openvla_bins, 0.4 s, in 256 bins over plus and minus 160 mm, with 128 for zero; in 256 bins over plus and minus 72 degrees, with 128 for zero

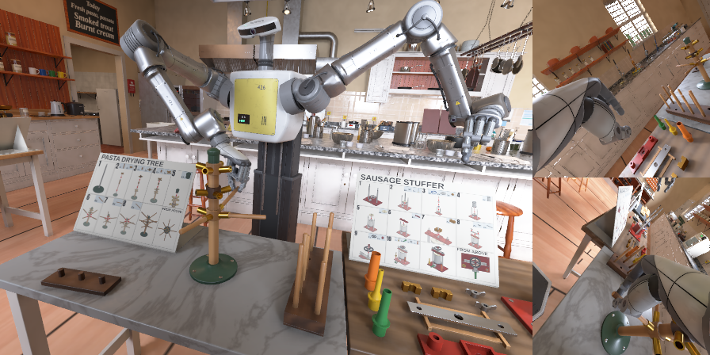R -99 34 828, -10 98 15, 95 14 -29, 0, tips 17 39 134, 18 62 135, 7 48 67, -11 47 60. L 527 -63 656, -40 91 -12, 57 34 74, 13, tips 15 -30 134, 17 -72 135, 7 -47 80, -11 -44 71. Base. Camera 471, 6 -96 -27

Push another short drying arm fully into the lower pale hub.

124 132 120 128 128 128 1 128 128 128 128 128 128 128 128 128 128 128 128 128 128 128 128 128 128 32 128 128 128 128 128 128 128 128 128 128 128 128 128 128 128
